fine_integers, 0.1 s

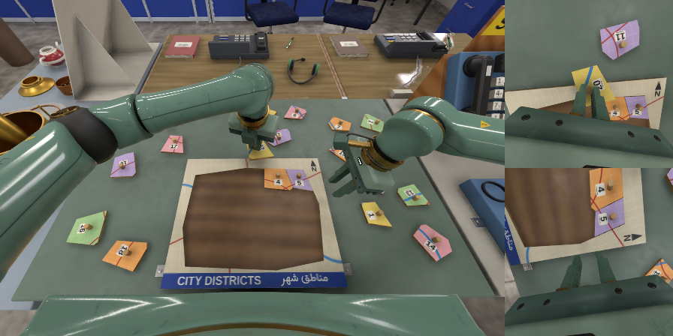R 382 -208 75, 0 27 -96, 100 5 1, 28. L 513 -9 76, 18 -5 -98, -30 -95 -1, 11. Base. Head 0 57. Camera 161 -1 500, 54 0 -84, 0 -100 0
38232,-20773,7486,-20254,-21246,-2905,2814,51332,-878,7578,30718,-4690,2905,1076,0,0,0,-15,9950

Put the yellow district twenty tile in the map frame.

35771,-26496,7391,-22854,-18311,-3588,2814,45277,-4111,7438,28524,-11315,2581,0,-13,5,-1,-15,9947
